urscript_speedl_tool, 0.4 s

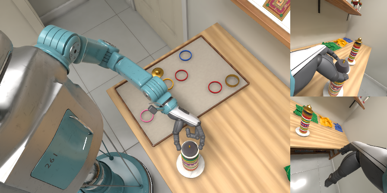R -98 814 -210, 0 100 0, 97 0 -24, 96, tips 15 -12 123, 21 106 124, 4 106 125. L 8 903 283, -1 60 -80, -100 0 2, 35, tips 16 -12 124, 15 -81 125, 7 -44 65. Base. Camera 1119, -14 87 47, 99 15 0

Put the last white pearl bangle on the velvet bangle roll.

speedl(in_tool([0.000, 0.000, 0.000, 0.00, 0.00, 0.00]), a=5) # right
rq_move(0) # right
set_thumb([0.000, 0.000, 0.000]) # right
set_index([0.000, 0.000, 0.000]) # right
set_middle([0.000, 0.000, 0.000]) # right
speedl(in_tool([-0.050, 0.000, 0.038, 0.00, 0.00, 0.00]), a=5) # left
rq_move(200) # left
set_thumb([0.000, 0.000, 0.000]) # left
set_index([0.000, 0.000, 0.000]) # left
set_middle([0.000, 0.000, 0.000]) # left
set_base([0.000, 0.000, 0.000])
